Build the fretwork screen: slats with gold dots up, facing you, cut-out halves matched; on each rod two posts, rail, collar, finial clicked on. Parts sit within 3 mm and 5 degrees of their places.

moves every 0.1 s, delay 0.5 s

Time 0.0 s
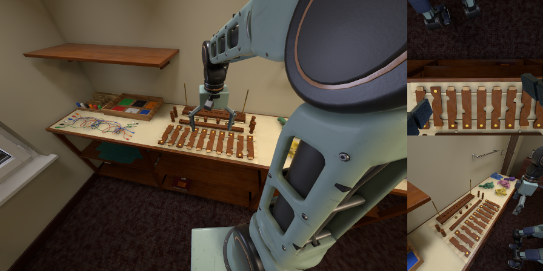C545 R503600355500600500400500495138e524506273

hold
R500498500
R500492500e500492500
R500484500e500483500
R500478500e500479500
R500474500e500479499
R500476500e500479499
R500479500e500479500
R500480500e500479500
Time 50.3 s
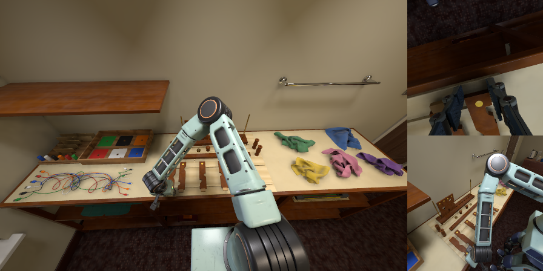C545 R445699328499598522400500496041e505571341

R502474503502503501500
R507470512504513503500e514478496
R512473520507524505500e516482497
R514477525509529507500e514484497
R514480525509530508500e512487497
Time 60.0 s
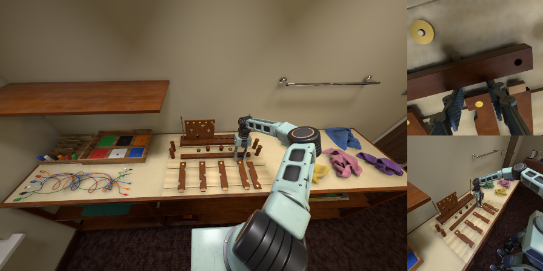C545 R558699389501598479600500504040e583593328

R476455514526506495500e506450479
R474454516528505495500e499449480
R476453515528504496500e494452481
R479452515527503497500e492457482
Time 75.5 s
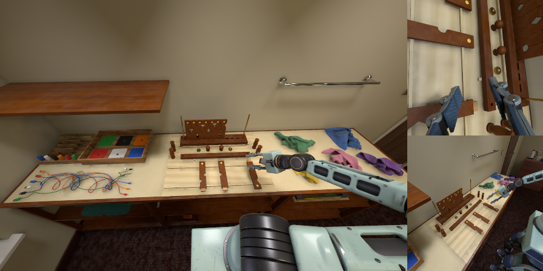C545 R566669357464578551467438571048e614568249

R509514480497476480500
R508515480496476481500e495488517
R509518480495475482500e497494518
R508520482495477484500e499500520
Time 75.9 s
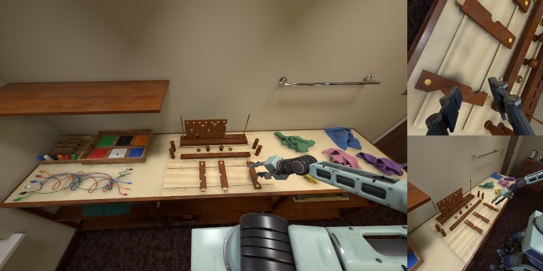C545 R571675347475588540427456552048e612561251

R506523486495482487500e503507519
R504523490496489492500
R502515495498494496500
hold
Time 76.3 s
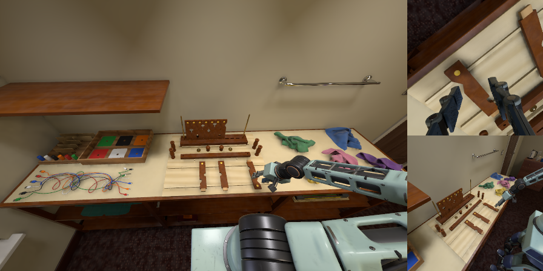C545 R575681338490595530403484520048e609556259

hold
hold
R500509501
R500518501
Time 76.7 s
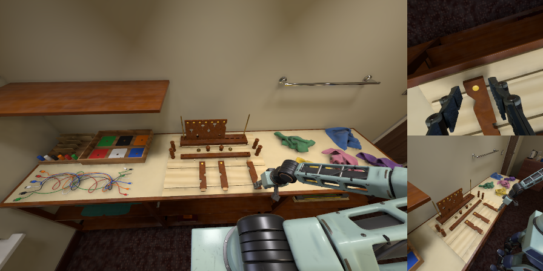C545 R577691333499597522400500497048e611560264

R500519501
R500515500
R500508500
hold
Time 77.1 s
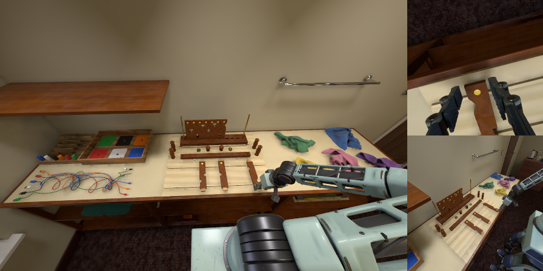C545 R578691333500597522400501496048e611561265

R500500500
hold
R500500500500500500483
hold
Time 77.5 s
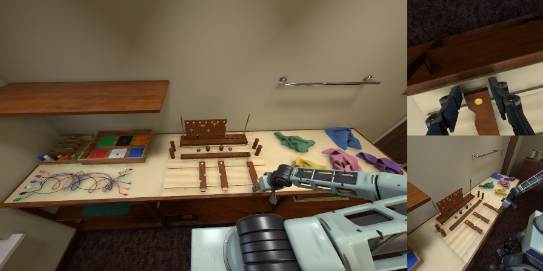C545 R577699333500598522400501496048e614568267

hold
hold
hold
hold
hold
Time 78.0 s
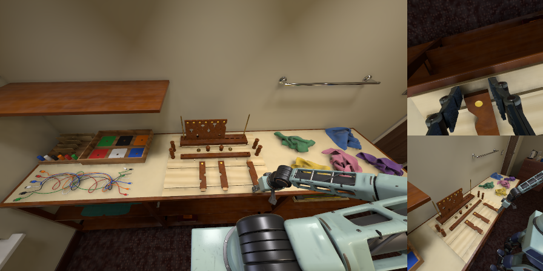C545 R578699333500598522400501496045e614568267

hold
R500498500
R500487500
R499475501500502501500
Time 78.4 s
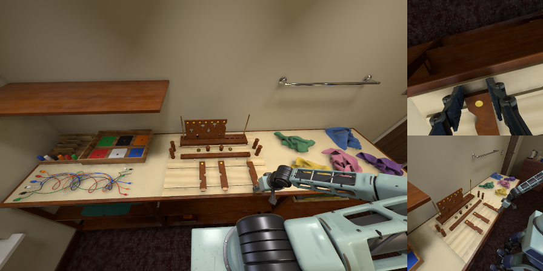C545 R578699333500598522400501496040e614568267

R496469507503510507500
R493466513505518513500e494481475
R492468516505522517500e497490473
R492472517505524519500
R491476518504524520500
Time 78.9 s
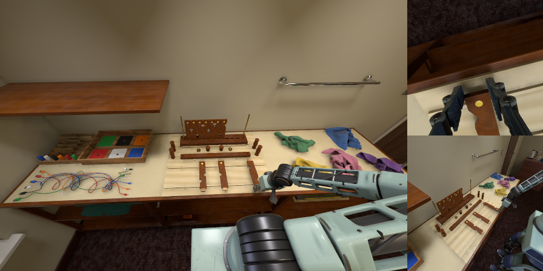C545 R577693333500598522400500497040e611562266

R491477518503524520500e504510476
R491478518502524520500e504513480
R490478519501523520500e504512485
R489478521501523519500e503509491
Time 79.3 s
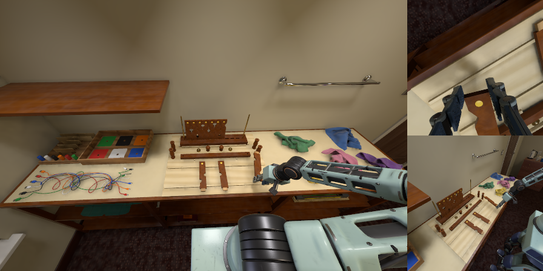C545 R574680339486594531407477528040e610556256

R489479523500524519500
R488480524500524520500
R488480526500523520500
R488481527500523519500
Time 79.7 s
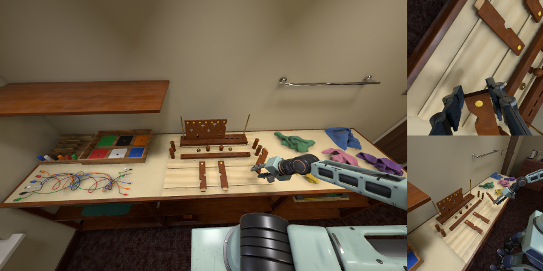C545 R570669348471586541434451557040e611560248

R487481528500524520500
R485481529500523520500
R486481530500522520500
R486482532500522521500
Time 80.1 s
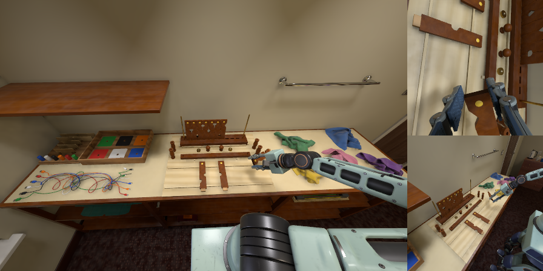C545 R564661358464577553476438574040e611561249

R486483533500522522500
R487483533501522521500e489488531
R488484534502522521500e489490533
R488485536503521522500e492498533
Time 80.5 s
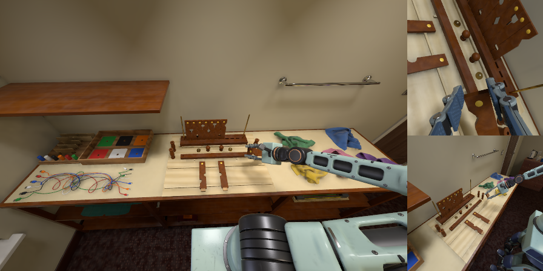C545 R559653370463568564516437576040e609555256

R488486537504521522500e494506534
R489487540505521521500e496513537
R490489542506522521500e497520540
R491491545508521521500e497530543
